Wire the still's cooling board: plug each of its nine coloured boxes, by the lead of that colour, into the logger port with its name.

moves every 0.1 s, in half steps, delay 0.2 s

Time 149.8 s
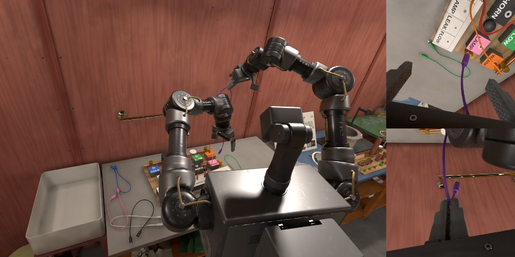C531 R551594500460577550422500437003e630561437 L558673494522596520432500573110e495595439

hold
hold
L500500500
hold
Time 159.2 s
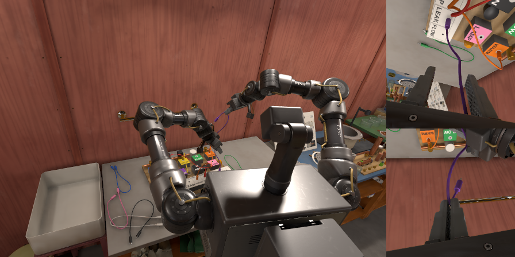C531 R553627500459576550423500436003e641576451 L547679493545582536442497581046e466607436

R471536505513474520500 L397442528498530515500
R467536503512472522500 L400444527498528515500
R466536502512470522500 L401444525498528515500
R466536502513470520500 L416454520497524512500
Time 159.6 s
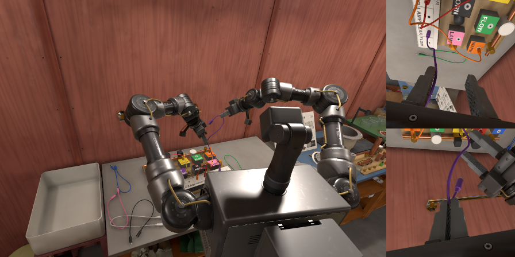C531 R547633501443567548434497425003e647584456 L527668498543587526460493591046e460598430

R466536502515470521500 L435464516498518511500
R466536502515470521500 L466480509
R468536501514472523500e521576523 L488492504
R469534500512474522500
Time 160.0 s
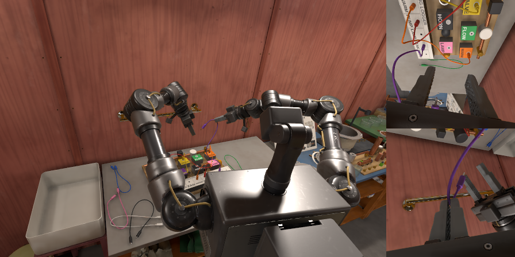C531 R540641501424552539453497412003e654602463 L511659502539590518475492596046e463591427

R472532499512476519500
R477524499510480514500
R486516500508486510500
R493508500505492508500
